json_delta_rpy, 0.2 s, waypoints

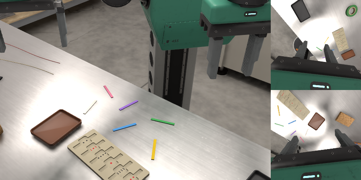R 372 -454 270, 0 0 -100, 0 -100 0, 110. L 550 -119 282, 0 0 -100, -4 -100 0, 50. Camera 936 -347 556, -79 14 -60, 18 98 0

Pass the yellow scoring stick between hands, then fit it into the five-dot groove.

{"right": {"position": {"x": -0.1, "y": -0.1, "z": 0.0}, "rotation": {"roll": -0.1, "pitch": -0.1, "yaw": 0.0}}, "left": {"position": {"x": -29.2, "y": -23.2, "z": -33.0}, "rotation": {"roll": 0.1, "pitch": 0.1, "yaw": -3.0}}}
